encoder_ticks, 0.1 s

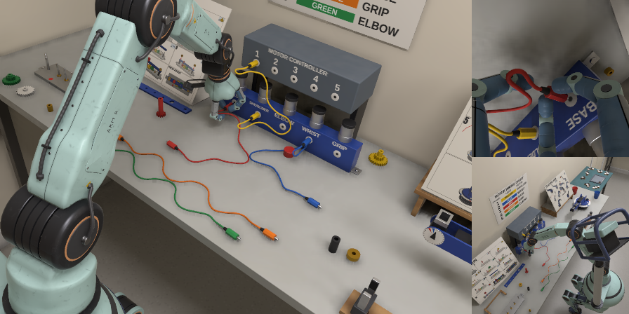R joints -13 22 94 -7 28 8, 589 132 39, 40 7 -92, 90 16 40, 21, tips 0 -30 139, 13 3 139, -12 0 138. Torso joints 118. Base. Camera -253 -500 729, 63 44 -64, 62 -78 8
1899,2300,3119,1965,2371,2136,21,0,-30,139,13,3,139,-12,0,138,118,0,0,2048

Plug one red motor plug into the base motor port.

1899,2308,3102,1966,2382,2134,6,0,-29,139,2,0,132,-1,1,133,118,0,0,2048
